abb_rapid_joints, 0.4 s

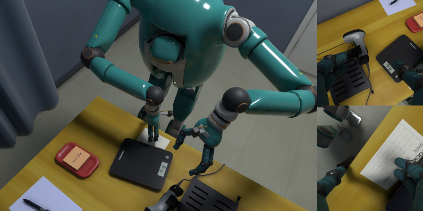R joints 74 14 -75 92 64 -91 51, 333 74 25, -4 -4 -100, 76 65 -5, 86, tips 0 -53 146, 12 51 146, -12 51 147. L joints 42 77 -17 119 -105 74 -74, 498 291 259, 51 -23 -83, -49 -87 -6, 81, tips 0 50 145, 12 -48 147, -12 -49 147. Torso joints 471. Camera 875 361 963, -56 -27 -78, -51 85 7
T_ROB_R: MoveAbsJ [73.9,13.5,-74.6,92.1,64.5,-91.5,51.1], vmax, fine, tool0;
T_ROB_R: g_MoveTo 86.4;
T_ROB_R: Set_thumb [0.0,-52.6,145.6];
T_ROB_R: Set_index [11.5,50.8,146.5];
T_ROB_R: Set_middle [-11.5,50.9,146.5];
T_ROB_L: MoveAbsJ [42.5,76.6,-16.6,119.5,-105.2,74.3,-73.9], vmax, fine, tool0;
T_ROB_L: g_MoveTo 81.4;
T_ROB_L: Set_thumb [0.0,49.8,145.5];
T_ROB_L: Set_index [11.5,-48.2,146.6];
T_ROB_L: Set_middle [-11.5,-49.2,146.9];
Set_torso [470.9];

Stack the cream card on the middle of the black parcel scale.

T_ROB_R: MoveAbsJ [73.1,13.3,-75.4,91.8,63.4,-90.6,51.0], vmax, fine, tool0;
T_ROB_R: g_MoveTo 86.6;
T_ROB_R: Set_thumb [0.0,-52.5,145.6];
T_ROB_R: Set_index [11.5,50.6,146.5];
T_ROB_R: Set_middle [-11.5,51.2,146.5];
T_ROB_L: MoveAbsJ [42.5,76.5,-16.7,119.4,-105.3,74.3,-73.9], vmax, fine, tool0;
T_ROB_L: g_MoveTo 81.8;
T_ROB_L: Set_thumb [0.0,50.4,145.4];
T_ROB_L: Set_index [11.5,-48.6,146.5];
T_ROB_L: Set_middle [-11.5,-49.7,147.0];
